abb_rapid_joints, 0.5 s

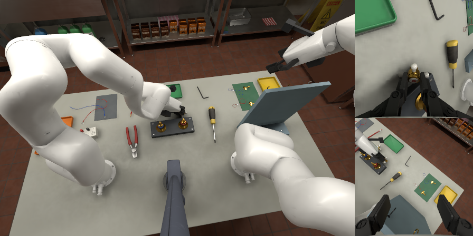R joints -23 -50 -11 141 24 79 -79, 336 -395 366, 40 38 -83, 71 -70 2, 89. L joints 27 15 28 138 102 9 -65, 341 -44 46, 9 -55 -83, -32 -80 50, 25. Camera -96 -5 789, 47 -3 -88, -7 -100 0
T_ROB_R: MoveAbsJ [-22.6,-49.9,-11.1,141.2,24.4,79.1,-79.3], vmax, fine, tool0;
T_ROB_R: g_MoveTo 89.0;
T_ROB_L: MoveAbsJ [27.4,15.4,27.8,137.7,101.9,8.6,-64.8], vmax, fine, tool0;
T_ROB_L: g_MoveTo 24.8;

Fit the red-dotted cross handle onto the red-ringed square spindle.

T_ROB_L: MoveAbsJ [27.6,7.2,27.4,142.4,71.6,11.1,-27.7], vmax, fine, tool0;
T_ROB_L: g_MoveTo 0.4;
